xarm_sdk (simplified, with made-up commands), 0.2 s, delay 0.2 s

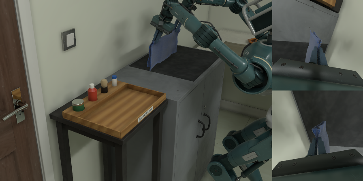R 559 -36 213, 38 -1 -92, -92 1 -38, 6. L 560 209 214, 38 0 -93, 93 -1 38, 5. Base. Camera -215 1697 767, 46 -77 -45, -86 -52 0
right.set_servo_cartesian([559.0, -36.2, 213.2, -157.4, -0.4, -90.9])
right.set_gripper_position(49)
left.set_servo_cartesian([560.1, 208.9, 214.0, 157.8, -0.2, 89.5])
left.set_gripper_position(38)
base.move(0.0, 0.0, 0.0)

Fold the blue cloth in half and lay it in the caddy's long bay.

right.set_servo_cartesian([560.8, 8.8, 216.2, -157.2, -0.3, -90.0])
right.set_gripper_position(39)
left.set_servo_cartesian([560.2, 254.2, 218.1, 157.8, -0.4, 90.2])
left.set_gripper_position(0)
base.move(-0.1, 0.1, 0.0)
